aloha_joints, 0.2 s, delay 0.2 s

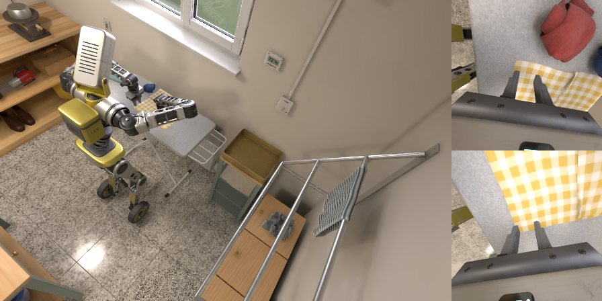R joints 106 38 -126 122 -98 61 -5, 363 -146 925, 8 0 -100, 100 -2 8, 31. L joints 79 37 -95 119 -108 83 172, 366 104 925, 8 0 -100, 100 -2 8, 30. Torso joints 462. Base. Camera -449 -926 2195, 56 20 -80, 55 -82 18
[1.379, 0.649, -1.656, 2.076, -1.880, 1.457, 3.008, 0.28, 1.846, 0.667, -2.197, 2.137, -1.715, 1.064, -0.096, 0.28, 0.462, 0.000, 0.000, 0.000]

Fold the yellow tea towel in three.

[1.228, 0.655, -1.578, 2.086, -1.954, 1.509, 2.999, 0.28, 1.790, 0.658, -2.225, 2.149, -1.757, 1.040, -0.060, 0.28, 0.462, 0.000, 0.000, 0.000]
